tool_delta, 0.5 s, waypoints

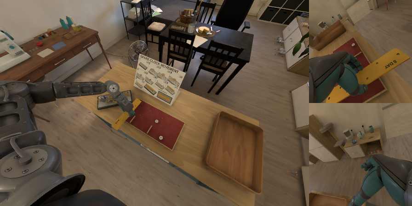R 503 493 -317, 26 57 78, 83 29 -49, 96, tips 15 -12 123, 21 106 124, 4 106 125, -13 107 122. L -197 665 326, -15 99 4, -84 -15 53, 42, tips 15 -23 124, 24 -80 126, 6 -80 125, -10 -43 56. Base. Head 36 59. Camera 786, 0 85 52, 100 0 0

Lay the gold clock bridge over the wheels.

R500500500 L494518501503503478485t502472491i499515498m500515496r500500500 E500500
